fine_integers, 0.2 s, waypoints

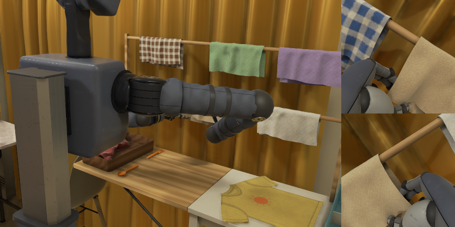R 659 -256 242, 75 62 -25, 66 -71 22, 17, tips 15 32 125, 24 64 125, 6 64 125, -10 40 66, -22 39 60. L 679 -56 234, 58 -77 -25, -81 -54 -23, 16, tips 15 -31 124, 23 -62 125, 6 -62 125, -10 -40 66, -21 -39 60. Base. Camera -715 -689 680, 86 43 -28, 46 -89 4
65864,-25568,24197,-20495,-10219,-17209,1685,1544,3214,12464,2391,6391,12522,633,6407,12502,-981,4030,6593,-2154,3907,5971,67907,-5625,23369,18445,-12107,16001,1582,1540,-3118,12449,2334,-6184,12543,619,-6216,12550,-996,-4013,6578,-2127,-3884,5951,0,0,0

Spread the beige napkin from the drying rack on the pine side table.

65819,-25795,23975,-20494,-10232,-17203,846,1544,3714,12464,2391,5891,12522,634,6028,12504,-981,4030,6602,-2136,3909,5978,67987,-5424,23351,18437,-12108,16002,810,1540,-3518,12449,2334,-5684,12543,619,-5716,12550,-999,-4016,6584,-2103,-3885,5960,-2,0,-6
